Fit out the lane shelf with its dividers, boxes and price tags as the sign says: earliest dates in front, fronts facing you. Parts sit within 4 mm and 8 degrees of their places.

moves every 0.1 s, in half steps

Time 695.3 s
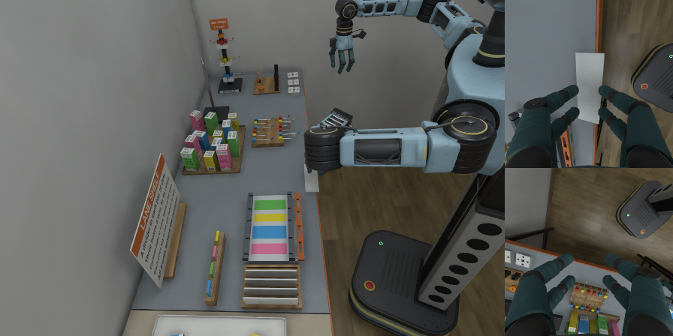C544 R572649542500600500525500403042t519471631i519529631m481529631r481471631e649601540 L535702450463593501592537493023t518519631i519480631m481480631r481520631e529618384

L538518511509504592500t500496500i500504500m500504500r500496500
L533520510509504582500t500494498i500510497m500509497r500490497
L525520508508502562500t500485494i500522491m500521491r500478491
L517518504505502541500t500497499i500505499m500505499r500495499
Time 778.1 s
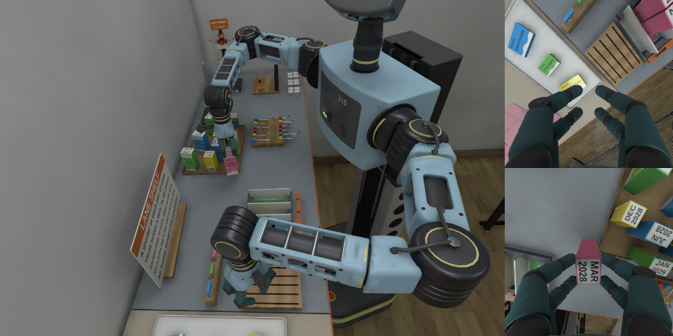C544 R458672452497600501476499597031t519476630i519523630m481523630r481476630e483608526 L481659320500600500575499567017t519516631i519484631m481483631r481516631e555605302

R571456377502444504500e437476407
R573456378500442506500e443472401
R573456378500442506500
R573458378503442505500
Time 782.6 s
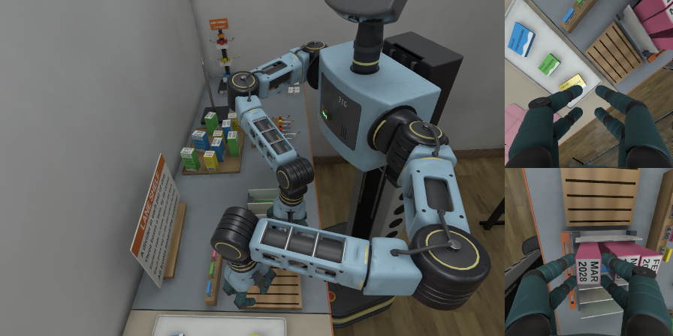C544 R502680372486599501401486505031t519476630i519523630m481523630r481476630e480609440 L481659320500600500575499567017t519516631i519484631m481483631r481516631e555605302

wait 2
Rt500505499i500492498m500492499r500509498
Rt500502499i500497499m500497499r500503499
Rt500499500i500501500m500501500r500499500
Rt500497500i500503500m500503500r500497500
Rt500497500r500497500
hold
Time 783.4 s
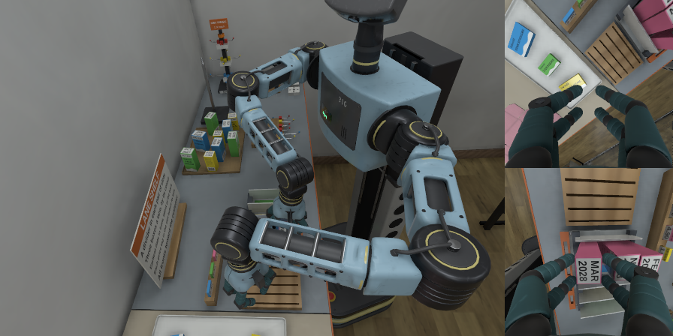C544 R502681372486599501401486505036t519474630i519526631m481526631r481474630e480609440 L481659320500600500575499567017t519516631i519484631m481483631r481516631e555605302

R502498501i500502500m500501500
R502490501i500502500m500502500r500499500
R502478504t500499500i500502500r500499500
R498458511
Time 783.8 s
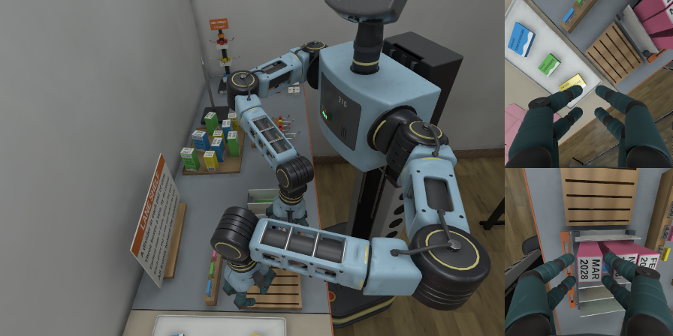C544 R502679372486599501401486505040t519472630i519528631m481528631r481472630e480608440 L481659320500600500575499567017t519516631i519484631m481483631r481516631e555605302

R495444522t500499501r500499501
R484446549500500497500m500501501
R472458576
R461480604501502496500i500501500
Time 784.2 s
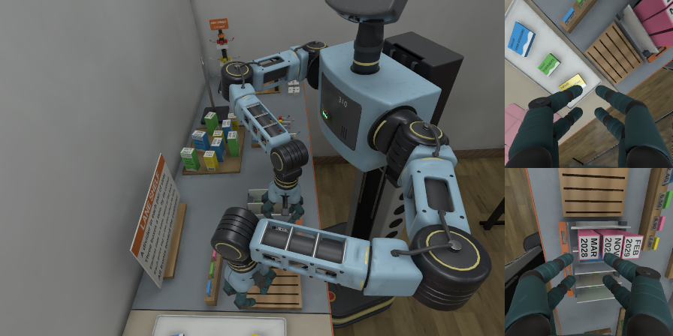C544 R499671380487599501401487505041t519471631i519528631m481529631r481471631e476604447 L481659320500600501575499567017t519516631i519484631m481483631r481516631e555605302

R454496624501502496500
R451506634501500496500
R450510641501500496500e464494643
R450512641501500496500e476496648
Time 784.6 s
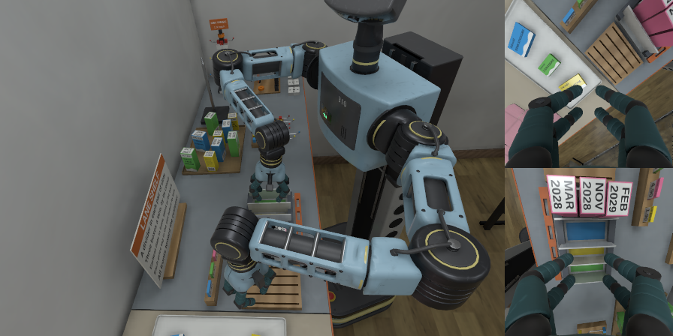C544 R491672400489599500401489506041t519471631i519529631m481529631r481471631e469602467 L481659320500600501575499567017t519516631i519484631m481483631r481516631e555605302

R450512641502500494500e489498651
R450514641502500494500e502502657
R450514641e516506656
R450514641501502496500e532508656
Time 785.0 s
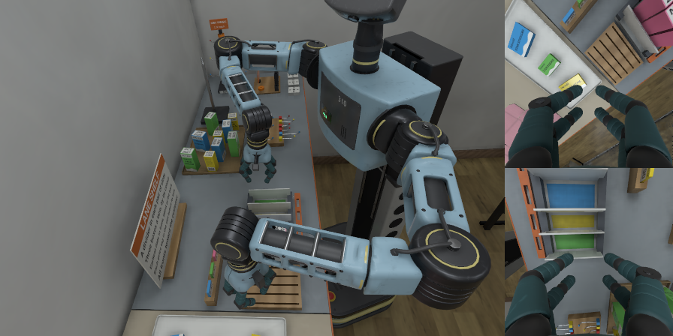C544 R482674422492600500401492506041t519471631i519529631m481529631r481471631e468602491 L481659320500600501575499567017t519516631i519484631m481483631r481516631e555605302

R450514641501502496500e547510654
R450514641501500496500
R450514641502500494500
R450512641
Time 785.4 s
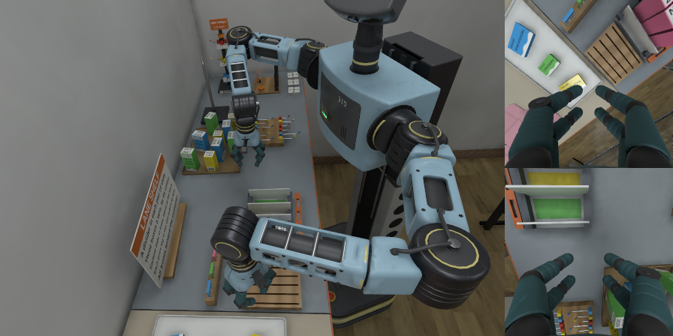C544 R474676444494600500400494506041t519471631i519529631m481529631r481471631e477604516 L481659320500600501575499567017t519516631i519484631m481483631r481516631e555605302

R449514643501500496500
R449514643501500496500
R450514641501500496500
R450514641
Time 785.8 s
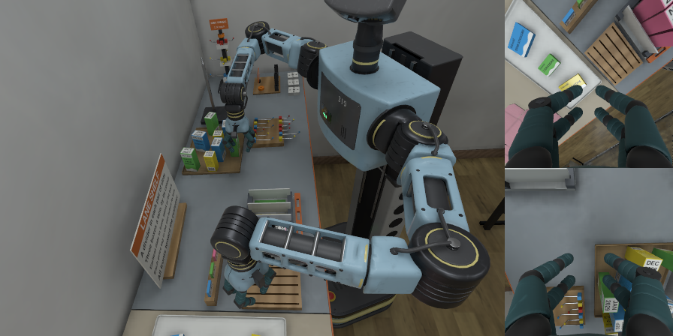C544 R467677463497600499400497506041t519471631i519529631m481529631r481471631e493609535 L481659320500600500575499567017t519516631i519484631m481483631r481516631e555605302

R450514641504500495500
R451514637502500494500
R455512627
R463510605
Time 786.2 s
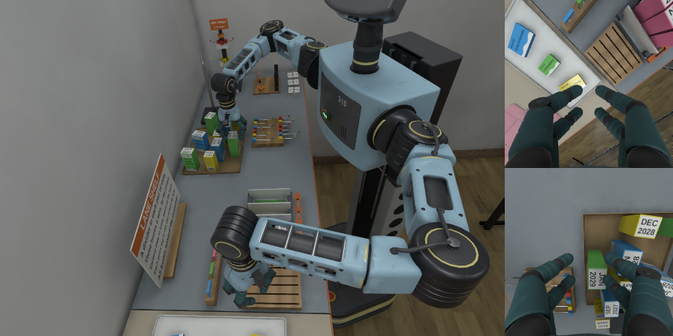C544 R459679484499600499400500506041t519471631i519529631m481529631r481471631e506612543 L481659320500600500575499567017t519516631i519484631m481483631r481516631e555605302

R475508579
R485504548
hold
hold
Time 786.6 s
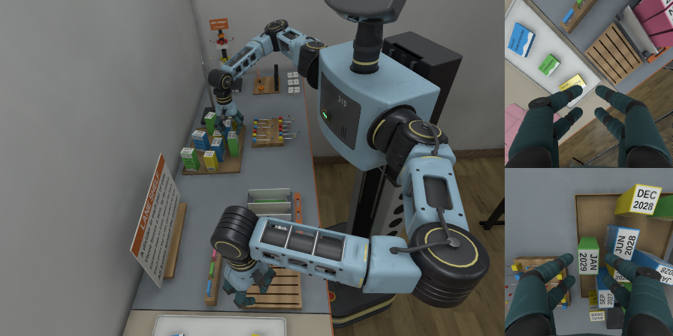C544 R455680494500600499400500506041t519471631i519529631m481529631r481471631e511612545 L481659320500600500575499567017t519516631i519484631m481483631r481516631e555605302

hold
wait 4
R503500497
hold
hold
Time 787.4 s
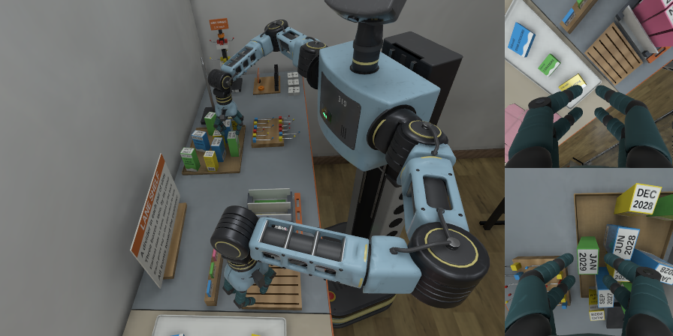C544 R455681494500600500400500506041t519471631i519529631m481529631r481471631e511612545 L481659320500600500575499567017t519516631i519484631m481483631r481516631e555605302

R503498500
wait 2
R503508500500502500500
R503518500
R503528500
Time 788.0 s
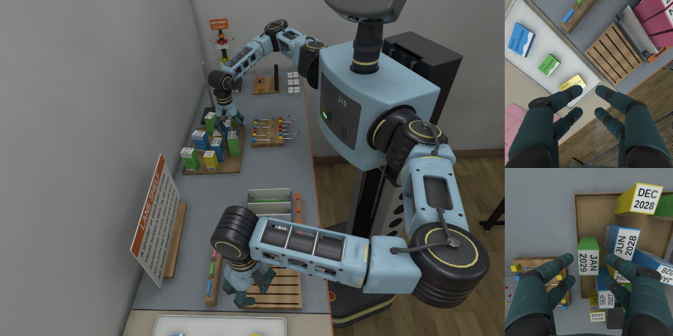C544 R455682494500600500400500507041t519471631i519529631m481529631r481471631e511612545 L481659320500600500575499567017t519516631i519484631m481483631r481516631e555605302

R504534501t500505500i500496501m500495500r500505500
R504532501
R503526500i500496501
Rt500503499i500496499m500495499r500505499
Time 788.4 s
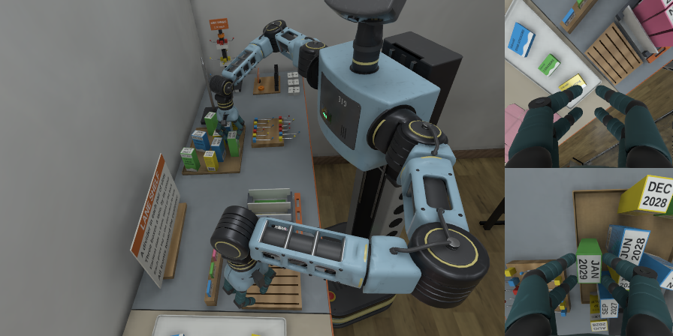C544 R455687494500600500400500507034t519475631i519526631m481525632r481475631e510613545 L481659320500600500575499567017t519516631i519484631m481483631r481516631e555605302

R503508500t500506498i500491497m500490497r500509497
Rt500508498i500487496m500486496r500514496
hold
Rm500487496
Rr500512497
Ri500489497r500511497
Ri500490497m500488497
hold
Rm500489497r500510497
R503498500t500505499i500491498
R504490495
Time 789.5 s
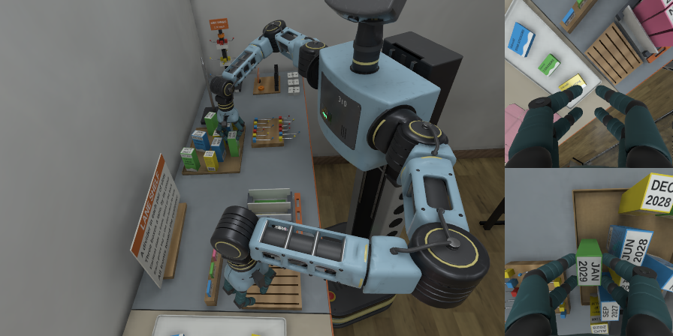C544 R456687494500600500400500507031t519477630i519524631m481524631r481477631e510613545 L481659320500600500575499567017t519516631i519484631m481483631r481516631e555605302

R506478487
R513464464
R522456434
R532458404e446484477
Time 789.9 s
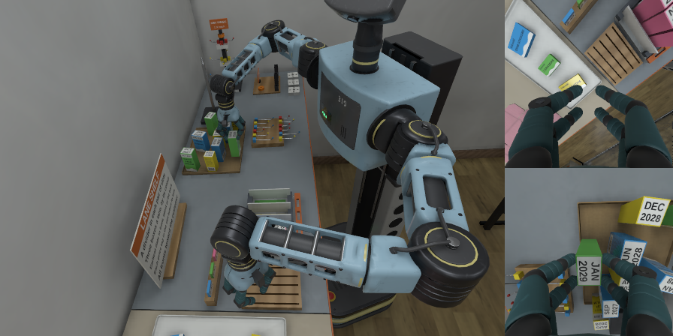C544 R457682487500600500400500507031t519477631i519524631m481524631r481477631e508612544 L481659320500600500575500567017t519516631i519484631m481483631r481516631e555605302

R539462383e429480463
R542466370e414472450 Le499494502
R545468365498498499500e406472435
R548470364e403468422
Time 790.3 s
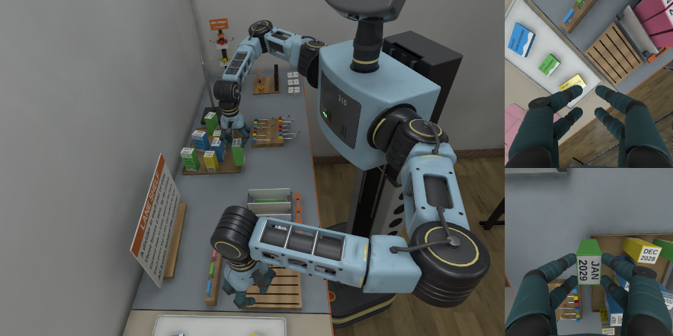C544 R463678470500600500400500507031t519477631i519524631m481524631r481477631e496609537 L481659320500600500575500567017t519516631i519484631m481483631r481516631e555605302

R549470363
R549470363
R547470362
R547472362
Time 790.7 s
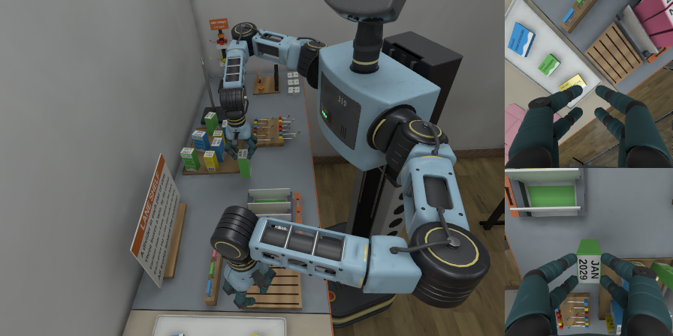C544 R470673448500600501400500506031t519477631i519524631m481524631r481477631e481604522 L481659320500600500575499567017t519516631i519484631m481483631r481516631e555605302

R547476362
R546482366e443478364
R543488373497498500500
R535494398
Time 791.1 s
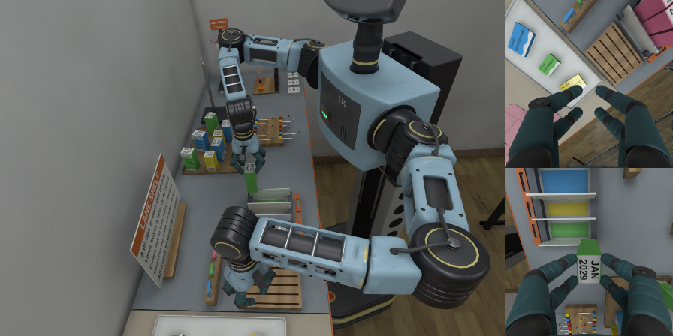C544 R477670424500600501400500506031t519477631i519524631m481524631r481477631e471600501 L481659320500600500575499567017t519516631i519484631m481483631r481516631e555605302

R527496426
R517498459
R508500481
hold
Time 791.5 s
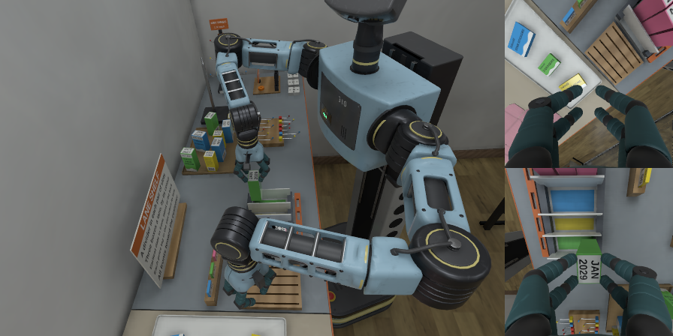C544 R480670417500600500400500505031t519477631i519524631m481524631r481477631e468600491 L481659320500600500575499567017t519516631i519484631m481483631r481516631e555605302

hold
R502498501
hold
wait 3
R500498506
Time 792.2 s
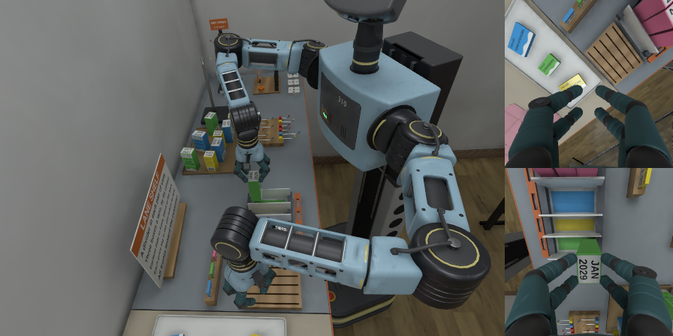C544 R480670417500600500400500505031t519477631i519524631m481524631r481477631e468600491 L481659320500600500575499567017t519516631i519484631m481483631r481516631e555605302

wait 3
R502500501
hold
hold
R503502503
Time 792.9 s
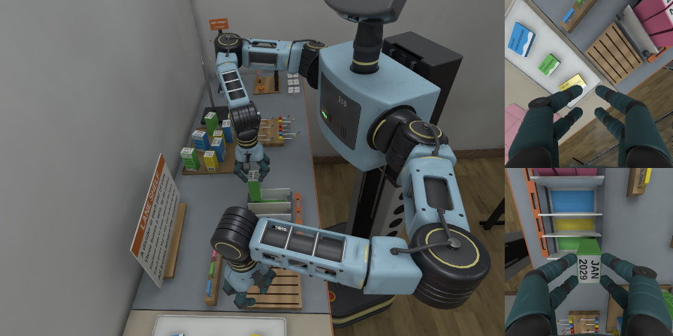C544 R480670417500600500400500505031t519477631i519524631m481524631r481477631e468600491 L481659320500600500575499567017t519516631i519484631m481483631r481516631e555605302

R503508503
R503524503497502500500
R503540503
R503552503
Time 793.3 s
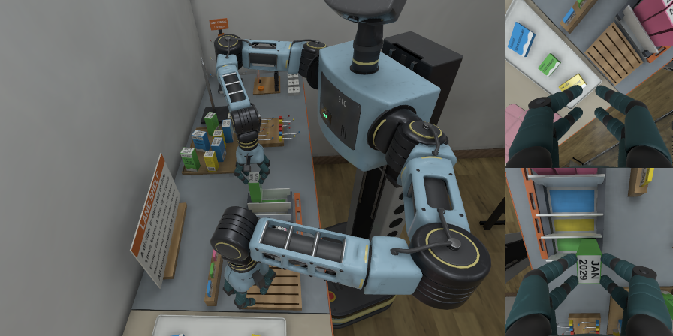C544 R480673417500600499400500506031t519477631i519524631m481524631r481477631e468602491 L481659320500600500575499567017t519516631i519484631m481483631r481516631e555605302

R502556504
R503550503
R502538504
R503526503
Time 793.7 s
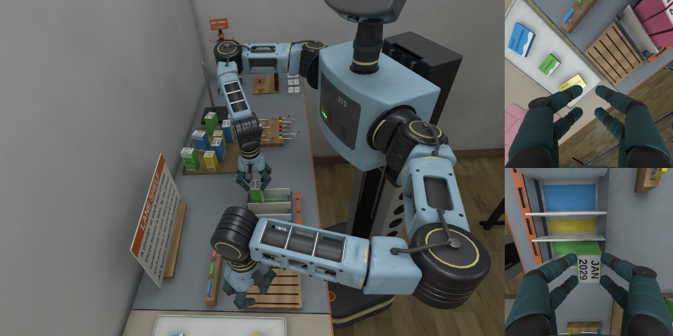C544 R480681417500600499400500506031t519477631i519524631m481524631r481477631e468606490 L481659320500600500575499567017t519516631i519484631m481483631r481516631e555605302

R500516503
R500510503
hold
hold
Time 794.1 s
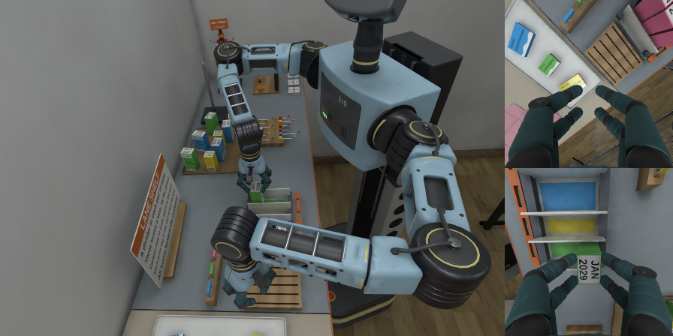C544 R480683417500600499400500506031t519477631i519524631m481524631r481477631e468607490 L481659320500600500575499567017t519516631i519484631m481483631r481516631e555605302

hold
R502498501
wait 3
R500500503t500503499i500495499m500494499r500506499
Rt500501500i500499500m500499500r500501500
Rt500498500i500502500m500502500r500498500
Rt500496500i500504500m500504500r500496500
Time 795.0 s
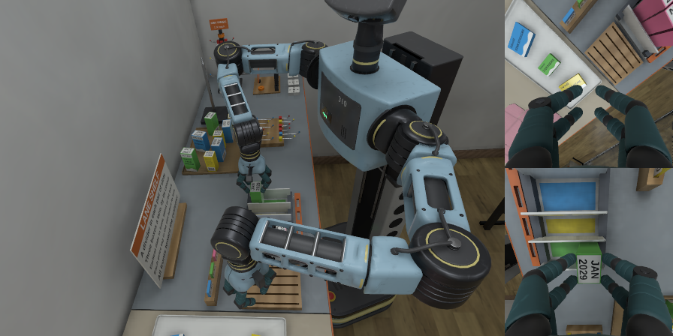C544 R480683417500600499400500506034t519475631i519526631m481525631r481475631e468607490 L481659320500600500575499567017t519516631i519484631m481483631r481516631e555605302

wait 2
Rt500499500m500502500r500498500
Rt500499500i500501500
R503496503
R503486503
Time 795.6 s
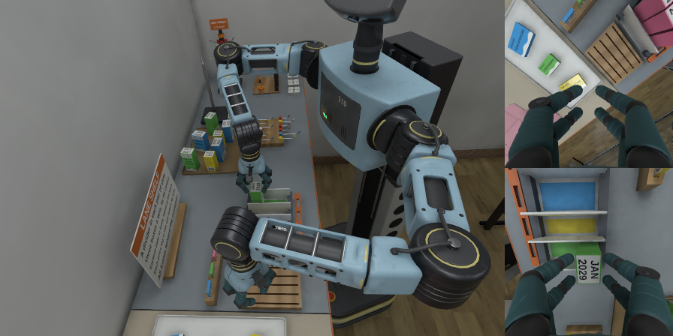C544 R480683417500600499400500506040t519472631i519528631m481529631r481472631e468607490 L481659320500600500575499567017t519516631i519484631m481483631r481516631e555605302

R500472506t500499500
R495450515
R486442535500502500500
R472450566500504500500
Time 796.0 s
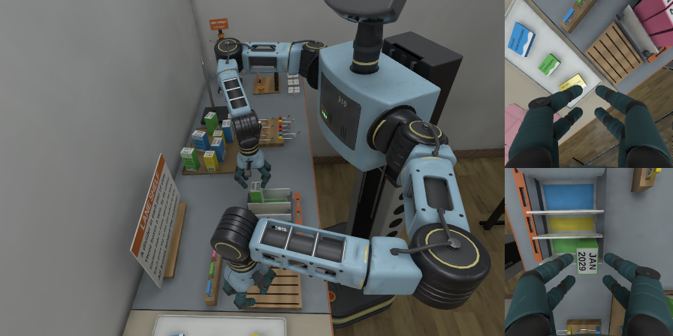C544 R479677419500600498400500506041t519471631i519529631m481529631r481472631e468604493 L481659320500600501575499567017t519516631i519484631m481483631r481516631e555605302

R459470597500508500500
R448488622500510500500
R444500636501512498500
R440506644503512500500e569510628
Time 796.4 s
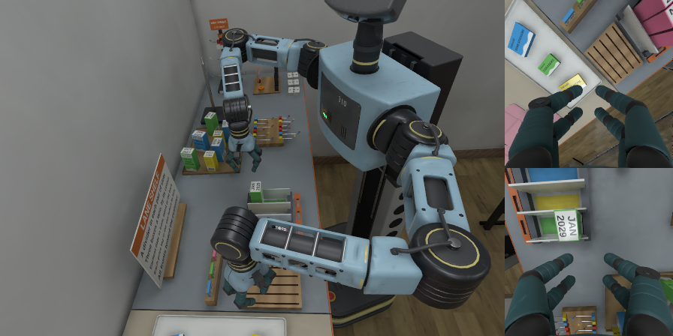C544 R472674435500600498401500511041t519471631i519529631m481529631r481472631e475604512 L481659320500600501575499567017t519516631i519484631m481483631r481516631e555605302

R440510644503512500500e576514615
R439510642503512500500e580516603
R439510642503512500500e582522592
R439510645503512500500e584520580
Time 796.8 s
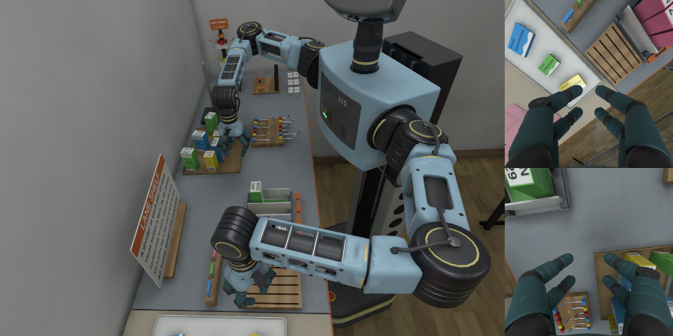C544 R463675455500600498401501517041t519471631i519529631m481529631r481472631e487606530 L481659320500600500575499567017t519516631i519484631m481483631r481516631e555605302

R438510647503512500500
R439510645502512501500
R439512645502512501500
R439512645503512500500
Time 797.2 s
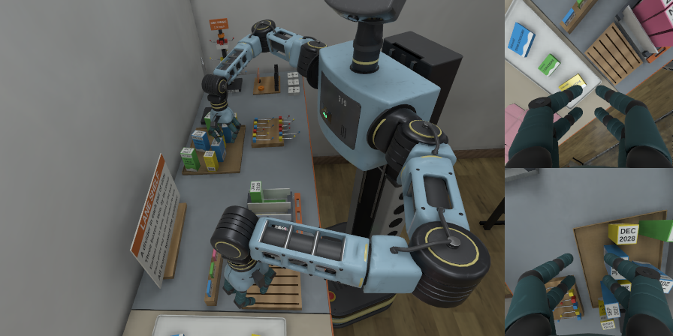C544 R452677480500600498403501524041t519471631i519529631m481529631r481472631e500609540 L481659320500600500575499567017t519516631i519484631m481483631r481516631e555605302

R439510645504512501500
R436510645504512501500
R437508644503512503500
R439510645503512500500
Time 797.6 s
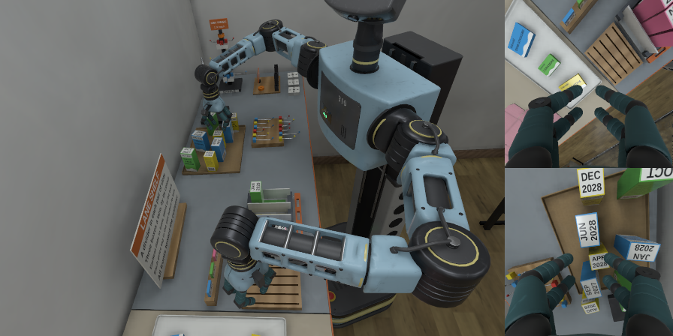C544 R442678503500600499405501530041t519471631i519529631m481529631r481472631e506611543 L481659320500600500575499567017t519516631i519484631m481483631r481516631e555605302

R440510644503512500500
R440508641503510500500
R445508626503510503500
R457506600503508503500
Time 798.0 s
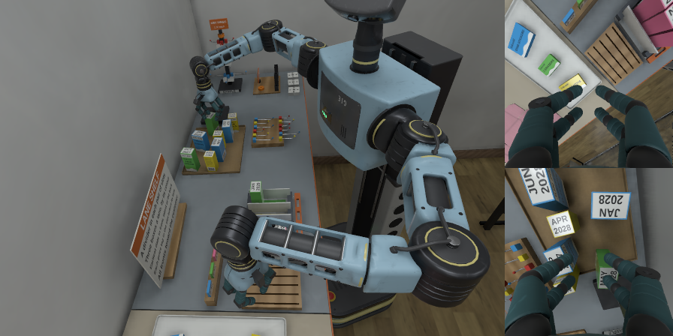C544 R433680522501600499406502535041t519471631i519529631m481529631r481472631e505611543 L481659320500600500575500567017t519516631i519484631m481483631r481516631e555605302

R470504569
R485500539
R493498518
hold
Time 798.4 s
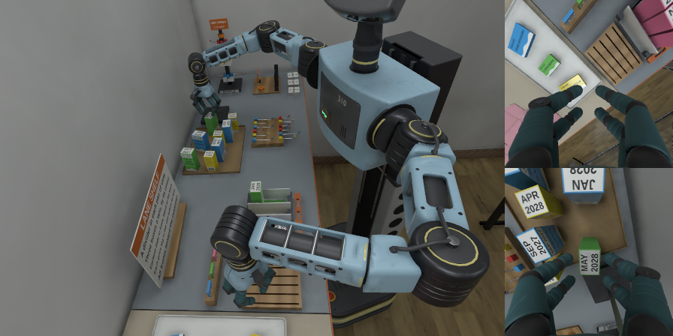C544 R428681533501600499407501538041t519471631i519529631m481529631r481472631e503611541 L481659320500600500575500567017t519516631i519484631m481483631r481516631e555605302

hold
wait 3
R503498497
hold
hold
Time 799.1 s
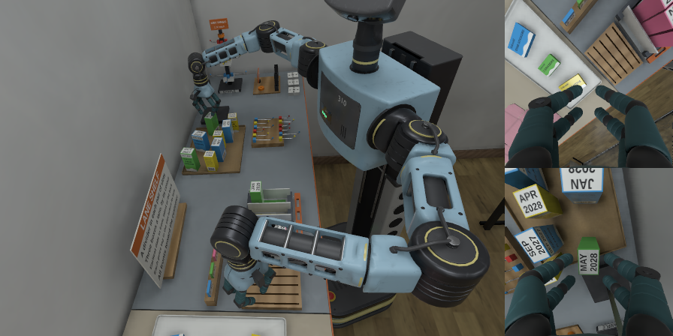C544 R428681533500600500408500538041t519471631i519529631m481529631r481472631e503611541 L481659320500600500575499567017t519516631i519484631m481483631r481516631e555605302

hold
R503508500
R503518500500502500500
R503528500
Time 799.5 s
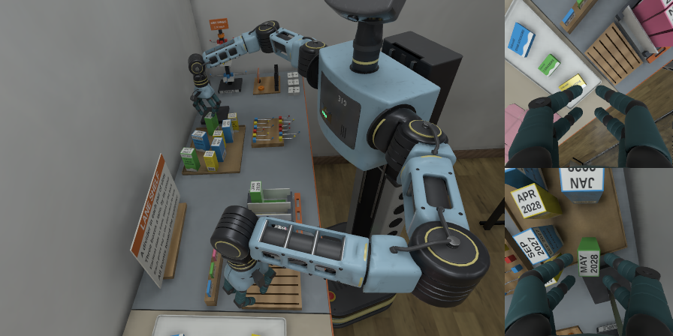C544 R428682533500600500408500538041t519471631i519529631m481529631r481472631e503611541 L481659320500600500575500567017t519516631i519484631m481483631r481516631e555605302

R501534498t500504500i500495500m500495500r500505500
R501530498
R503524500t500504500
R504514498i500497499m500496499r500503499
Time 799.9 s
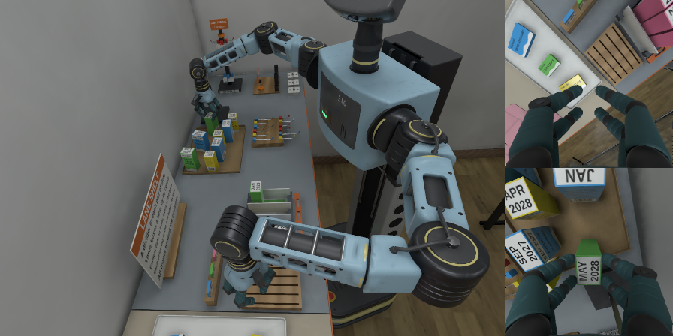C544 R428687533500600500408500539034t519475631i519525631m481525631r481475631e502612541 L481659320500600500575499567017t519516631i519484631m481483631r481516631e555605302

Rt500504499i500492498m500492498r500508498
Rt500507498i500487496m500487496r500513496
Rt500508498
Ri500489497
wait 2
R503486497500502500500
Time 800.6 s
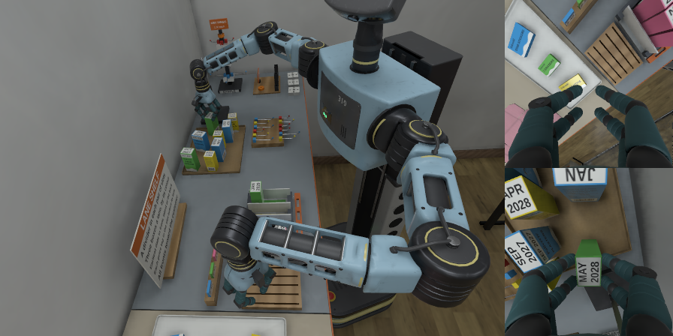C544 R428687533500600500408500539031t519476630i519523630m481523630r481477630e502612541 L481659320500600500575499567017t519516631i519484631m481483631r481516631e555605302

R505468494500504500500
R511436484499512502500
R519410472500520503500
R528390455500530503500
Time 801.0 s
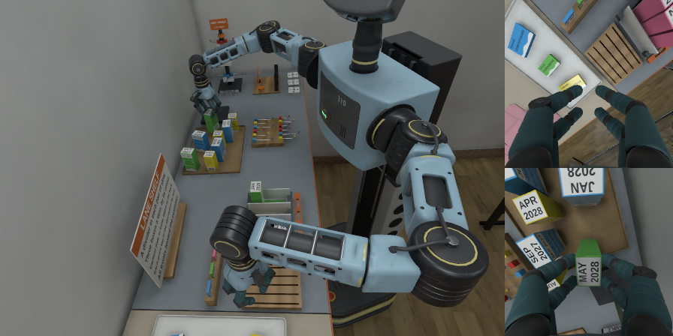C544 R429680531500600500410500543031t519476630i519523630m481523630r481477630e504611542 L480659320501600500575499567017t519516631i519484631m481483631r481516631e555605302

R534382442500538503500
R544394427500550503500
R551414412499560502500
R560442399499570502500
